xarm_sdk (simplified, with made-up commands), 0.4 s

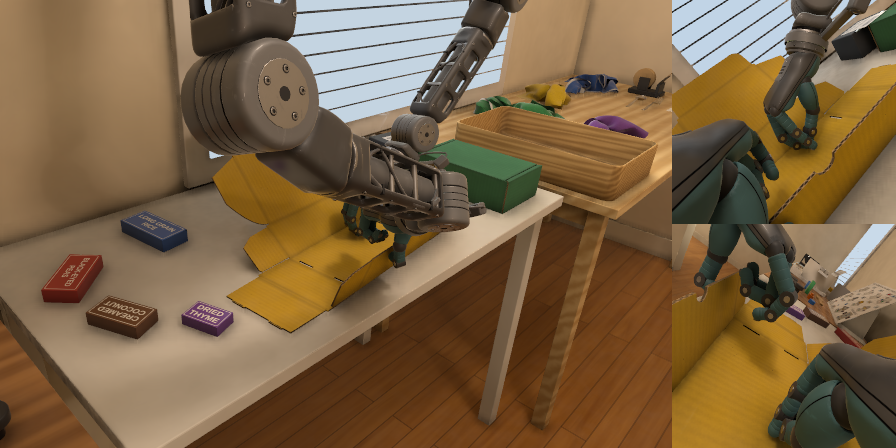R 114 -116 756, 4 18 -98, 13 97 18, 0, tips 11 49 121, 20 45 123, 4 52 125, -12 51 122. L 17 -33 788, 25 -11 -96, -91 33 -27, 27, tips 16 -17 106, 16 -76 107, 6 -43 74, -10 -40 66. Base. Camera -450 680 1271, 56 -69 -46, -77 -64 4
right.set_servo_cartesian([114.2, -115.9, 755.7, 169.5, 0.7, 172.2])
right.set_gripper_position(0)
right.move_thumb(11.3, 48.7, 120.7)
right.move_index(20.2, 44.8, 123.2)
right.move_middle(3.6, 51.7, 124.5)
right.move_ring(-12.2, 51.0, 121.7)
left.set_servo_cartesian([17.1, -33.2, 788.4, -164.2, -0.8, -110.0])
left.set_gripper_position(241)
left.move_thumb(15.8, -17.5, 106.3)
left.move_index(16.2, -76.1, 107.2)
left.move_middle(6.3, -43.3, 74.4)
left.move_ring(-9.8, -40.3, 66.5)
base.move(0.0, 0.0, 0.0)

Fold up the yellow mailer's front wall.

right.set_servo_cartesian([113.4, -117.9, 749.5, 170.0, 0.4, 172.1])
right.move_thumb(14.8, 51.3, 118.6)
right.move_index(22.1, 44.4, 123.3)
right.move_middle(3.5, 48.4, 124.5)
right.move_ring(-12.2, 51.4, 121.8)
left.set_servo_cartesian([61.2, -29.9, 786.8, -177.1, -0.6, -103.4])
left.set_gripper_position(223)
left.move_thumb(16.2, -18.1, 105.6)
left.move_index(15.9, -76.2, 107.2)
left.move_middle(6.3, -43.7, 74.5)
left.move_ring(-9.8, -40.3, 66.6)
base.move(-0.1, -0.2, 0.0)
